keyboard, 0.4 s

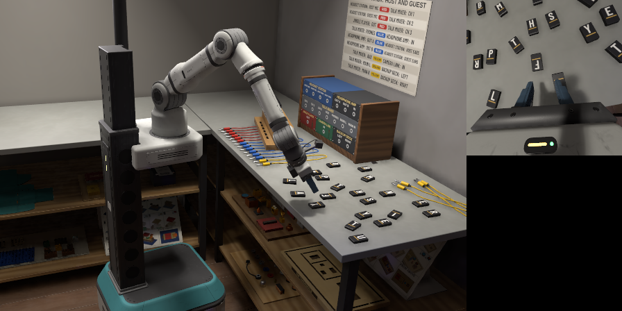R 298 728 1541, 49 84 22, 21 13 -97, 44. Base. Camera 796, 1 38 93, 100 -3 0

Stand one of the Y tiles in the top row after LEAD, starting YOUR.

> d1 f20 s29 k6 q6 j1
